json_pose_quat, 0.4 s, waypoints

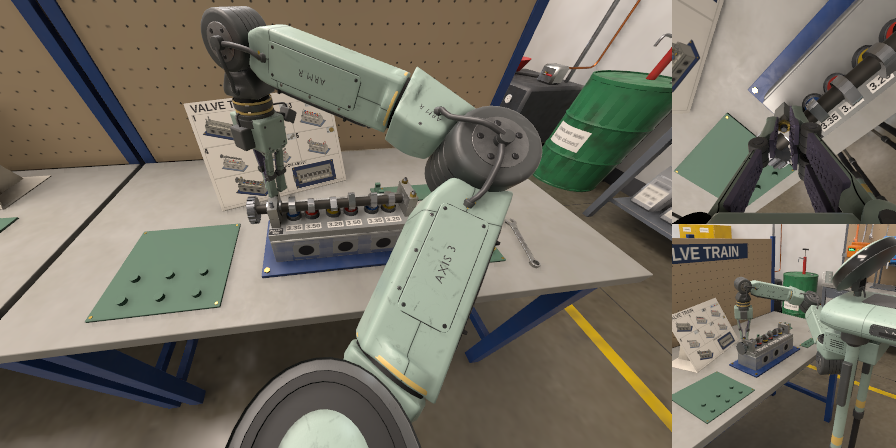R 660 77 175, 0 0 -100, -70 -71 0, 12. Base. Head -7 45. Camera 237 -10 459, 70 -9 -70, -12 -99 0
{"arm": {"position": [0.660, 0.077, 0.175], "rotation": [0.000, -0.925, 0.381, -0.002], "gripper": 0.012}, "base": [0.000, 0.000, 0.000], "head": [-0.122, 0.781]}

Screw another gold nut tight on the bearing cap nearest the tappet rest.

{"arm": {"position": [0.658, 0.077, 0.175], "rotation": [-0.001, -0.738, 0.675, -0.002], "gripper": 0.010}, "head": [-0.121, 0.781]}
